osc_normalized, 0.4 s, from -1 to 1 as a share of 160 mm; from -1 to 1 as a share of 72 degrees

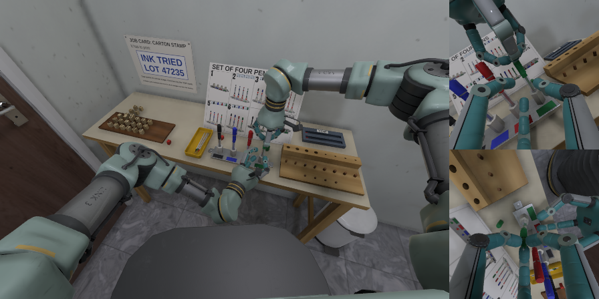R 549 -178 131, 0 0 -100, -26 97 0, 9, tips 0 -13 132, 11 6 133, -10 6 132. L 515 -148 84, 82 -57 0, -57 -82 0, 36, tips 0 26 147, 22 -13 147, -22 -13 146. Base. Camera 105 -5 594, 66 -3 -75, -5 -100 0

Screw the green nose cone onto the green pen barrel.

[-0.005, 0.001, 0.079, 0.000, 0.000, 0.000, 0.82, 0.000, -0.009, 0.000, 0.006, 0.002, 0.001, -0.006, 0.002, 0.001, 0.000, 0.000, 0.000, 0.000, 0.000, 0.000, 0.50, 0.000, 0.000, 0.000, 0.000, 0.000, 0.000, 0.000, 0.000, 0.000, 0.000, 0.000, 0.000]
